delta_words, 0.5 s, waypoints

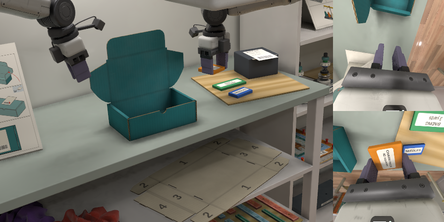R 123 489 1496, 0 100 0, 69 0 72, 59. L -245 406 1247, 22 97 13, 49 1 -87, 24. Base. Camera 603, -2 39 92, 100 5 0

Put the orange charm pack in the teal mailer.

R left 65 down 2 near 92 cw 15 close 2 L right 0 tipaway 0 B500499500
